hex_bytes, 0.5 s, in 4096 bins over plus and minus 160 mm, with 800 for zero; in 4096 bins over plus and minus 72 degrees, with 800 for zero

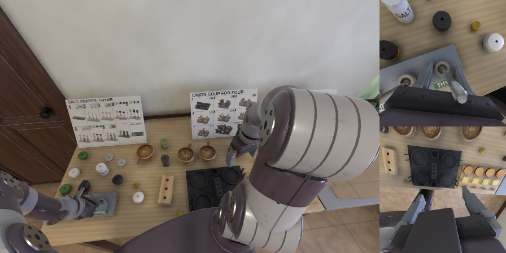R 193 532 324, 1 100 0, 92 -1 38, 94. L -415 792 239, 17 91 39, 91 1 -41, 48. Base. Head -22 48. Camera 1705, 0 74 67, 100 0 0

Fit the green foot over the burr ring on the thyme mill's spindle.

80080080080080080000099A7F74A78008008007D3800800800800800
